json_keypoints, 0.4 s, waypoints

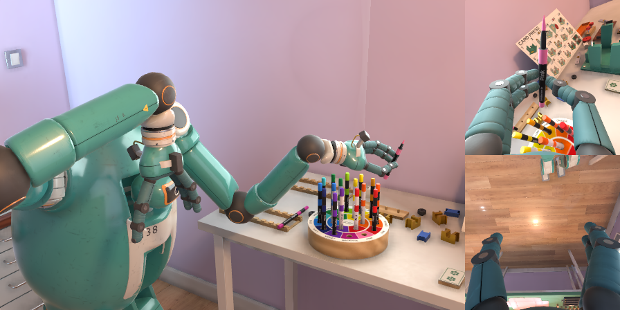R 303 -189 334, 0 -1 -100, 18 98 -1, 126, tips 0 -75 146, 12 74 147, -12 74 147. L 588 453 258, 75 60 -26, 42 -75 -51, 8, tips 0 13 145, 12 -13 146, -12 -12 146. Base. Camera 829 -924 764, -44 84 -33, 89 45 -5
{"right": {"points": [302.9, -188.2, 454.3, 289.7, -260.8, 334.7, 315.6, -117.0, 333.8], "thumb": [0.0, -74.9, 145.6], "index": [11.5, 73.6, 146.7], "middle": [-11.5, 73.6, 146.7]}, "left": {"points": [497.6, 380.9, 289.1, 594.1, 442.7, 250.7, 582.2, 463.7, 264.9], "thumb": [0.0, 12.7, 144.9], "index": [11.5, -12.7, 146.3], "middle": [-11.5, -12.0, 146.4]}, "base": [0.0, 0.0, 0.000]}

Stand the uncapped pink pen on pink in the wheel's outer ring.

{"right": {"points": [302.8, -188.3, 454.4, 289.5, -260.9, 334.9, 315.2, -117.1, 333.8]}, "left": {"points": [538.0, 319.1, 254.6, 614.0, 411.1, 238.5, 597.7, 422.6, 239.4], "thumb": [0.0, 6.9, 142.8], "index": [11.5, -9.2, 144.9], "middle": [-11.5, -7.1, 144.5]}, "base": [-0.1, 0.0, 0.000]}
